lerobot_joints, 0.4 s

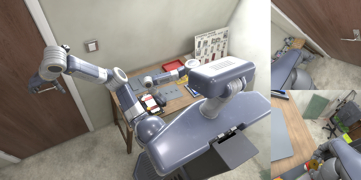R joints 9 78 -108 75 101 -102 -149, 371 -85 913, 0 0 -100, -79 -61 0, 18, tips 14 30 124, 24 64 125, 5 62 124, -10 40 62, -21 40 56. L joints 10 107 44 73 -73 -107 -26, 423 529 1367, 0 0 -100, -59 -80 0, 96, tips 15 12 123, 21 -106 124, 4 -106 125, -13 -107 122, -28 -104 102. Torso joints 658. Base. Camera -95 392 1919, 53 -29 -80, -44 -90 4
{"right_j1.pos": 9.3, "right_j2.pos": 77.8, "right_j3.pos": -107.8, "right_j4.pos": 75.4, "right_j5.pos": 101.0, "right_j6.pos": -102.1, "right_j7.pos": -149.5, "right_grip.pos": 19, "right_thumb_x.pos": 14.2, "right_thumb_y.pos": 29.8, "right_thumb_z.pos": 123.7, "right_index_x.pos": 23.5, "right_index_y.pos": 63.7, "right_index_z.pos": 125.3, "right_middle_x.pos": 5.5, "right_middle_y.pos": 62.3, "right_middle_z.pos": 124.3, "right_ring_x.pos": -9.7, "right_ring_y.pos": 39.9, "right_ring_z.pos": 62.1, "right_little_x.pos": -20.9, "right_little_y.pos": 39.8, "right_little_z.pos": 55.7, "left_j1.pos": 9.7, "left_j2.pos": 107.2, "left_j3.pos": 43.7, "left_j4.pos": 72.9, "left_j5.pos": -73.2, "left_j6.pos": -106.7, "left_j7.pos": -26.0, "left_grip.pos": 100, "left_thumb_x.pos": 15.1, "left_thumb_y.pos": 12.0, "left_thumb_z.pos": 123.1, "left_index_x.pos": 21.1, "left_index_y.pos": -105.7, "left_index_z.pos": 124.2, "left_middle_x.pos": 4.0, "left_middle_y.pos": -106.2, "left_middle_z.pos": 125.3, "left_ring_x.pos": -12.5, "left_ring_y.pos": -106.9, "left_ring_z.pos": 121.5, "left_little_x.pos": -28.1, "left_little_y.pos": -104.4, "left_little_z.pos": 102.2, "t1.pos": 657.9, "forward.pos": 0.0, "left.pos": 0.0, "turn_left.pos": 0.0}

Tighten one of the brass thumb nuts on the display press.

{"right_j1.pos": 17.6, "right_j2.pos": 75.1, "right_j3.pos": -103.8, "right_j4.pos": 74.1, "right_j5.pos": 107.8, "right_j6.pos": -96.5, "right_j7.pos": -129.8, "right_grip.pos": 3, "right_thumb_x.pos": 19.2, "right_thumb_y.pos": 59.6, "right_thumb_z.pos": 111.9, "right_index_x.pos": 21.5, "right_index_y.pos": 47.4, "right_index_z.pos": 119.3, "right_middle_x.pos": 5.5, "right_middle_y.pos": 50.3, "right_middle_z.pos": 119.3, "right_ring_x.pos": -9.6, "right_ring_y.pos": 40.7, "right_ring_z.pos": 57.6, "right_little_x.pos": -21.2, "right_little_y.pos": 40.8, "right_little_z.pos": 52.5, "left_j1.pos": 9.7, "left_j2.pos": 107.3, "left_j3.pos": 43.7, "left_j4.pos": 72.7, "left_j5.pos": -73.2, "left_j6.pos": -106.8, "left_j7.pos": -25.9, "left_grip.pos": 100, "left_thumb_x.pos": 15.1, "left_thumb_y.pos": 12.0, "left_thumb_z.pos": 123.1, "left_index_x.pos": 21.1, "left_index_y.pos": -105.7, "left_index_z.pos": 124.2, "left_middle_x.pos": 4.0, "left_middle_y.pos": -106.2, "left_middle_z.pos": 125.3, "left_ring_x.pos": -12.5, "left_ring_y.pos": -106.9, "left_ring_z.pos": 121.5, "left_little_x.pos": -28.1, "left_little_y.pos": -104.4, "left_little_z.pos": 102.2, "t1.pos": 656.8, "forward.pos": 0.1, "left.pos": -0.1, "turn_left.pos": 0.0}
